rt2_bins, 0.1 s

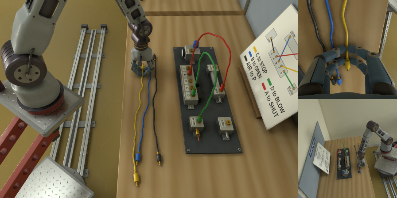R 667 -201 12, 1 -1 -100, -54 84 -2, 3, tips 19 -11 144, 18 8 143, -18 13 144, -18 -15 144. Base. Camera 18 -694 828, 51 36 -78, 58 -82 0

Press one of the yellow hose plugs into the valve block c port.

0 128 128 129 128 128 128 255 128 129 128 128 126 127 128 127 127 128 129 127 128 128 128
